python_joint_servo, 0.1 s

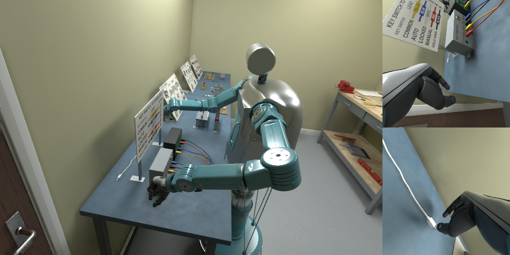R joints 45 25 -38 72 9 -63 20, 632 -308 51, 9 -34 -93, 100 6 7, 9, tips 15 30 124, 15 64 126, 6 43 74. L joints 32 92 -52 105 98 -20 -52, 449 464 132, 36 24 -90, -66 75 -7, 9, tips 15 -29 124, 16 -65 125, 6 -43 74. Torso joints 384. Base. Camera 287 1014 770, 7 -88 -48, -99 -12 8
right.servo_j([0.788, 0.442, -0.658, 1.253, 0.149, -1.100, 0.349])
right.gripper.move(0.009)
right.move_thumb(0.015, 0.030, 0.124)
right.move_index(0.015, 0.064, 0.126)
right.move_middle(0.006, 0.043, 0.074)
left.servo_j([0.559, 1.607, -0.908, 1.838, 1.708, -0.343, -0.899])
left.gripper.move(0.009)
left.move_thumb(0.015, -0.029, 0.124)
left.move_index(0.016, -0.065, 0.125)
left.move_middle(0.006, -0.043, 0.074)
torso.move(0.384)
base.move(0.000, 0.000, 0.000)

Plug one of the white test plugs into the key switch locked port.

right.servo_j([0.795, 0.426, -0.687, 1.263, 0.071, -1.139, 0.371])
right.move_thumb(0.016, 0.030, 0.124)
right.move_index(0.015, 0.064, 0.125)
right.move_middle(0.006, 0.044, 0.074)
left.gripper.move(0.010)
left.move_thumb(0.016, -0.029, 0.124)
left.move_index(0.016, -0.064, 0.125)
